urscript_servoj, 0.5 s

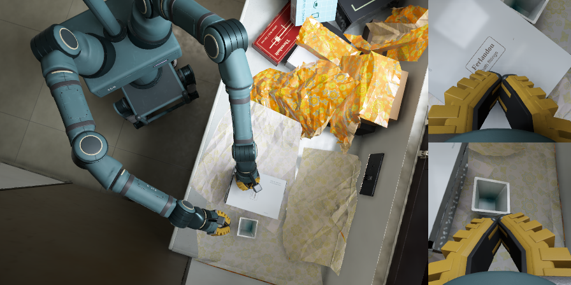R joints 7 77 41 49 132 -25 -47, 837 28 941, 60 50 -62, 79 -48 38, 0. L joints 4 50 4 82 141 -16 11, 750 167 927, 57 -15 -81, -25 -97 0, 0. Torso joints 88. Camera 643 87 2060, -7 4 -100, 47 88 0
servoj([0.1179, 1.3423, 0.7108, 0.8511, 2.3033, -0.4437, -0.8231]) # right
rq_move(255) # right
servoj([0.0731, 0.8771, 0.0755, 1.4300, 2.4602, -0.2744, 0.1998]) # left
rq_move(255) # left
set_torso([0.088])

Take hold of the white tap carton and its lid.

servoj([0.1169, 1.3430, 0.7107, 0.8499, 2.3029, -0.4441, -0.8228]) # right
servoj([0.4786, 0.8385, 0.4996, 1.5150, 2.4681, -0.4018, -0.2919]) # left
rq_move(43) # left
